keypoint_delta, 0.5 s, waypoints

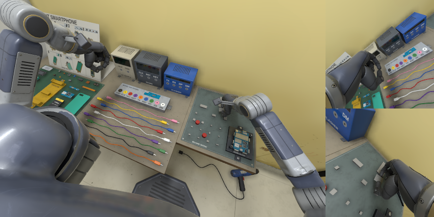R 296 539 356, 1 100 2, 18 -3 98, 9, tips 18 29 107, 18 62 108, 6 44 65, -10 42 58, -21 41 52. L -230 330 407, 0 100 0, -38 0 -93, 0, tips 17 -38 104, 20 -55 108, 7 -45 63, -10 -43 56, -22 -41 51. Base. Camera 566, 0 83 56, 100 0 0

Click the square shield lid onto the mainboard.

R538499390512501510476501484t500502497i501495498m500501499r499501499l500500500 L500500500498500496502500504t503482489i504517489m500501500r500500500l500500500 B500500500
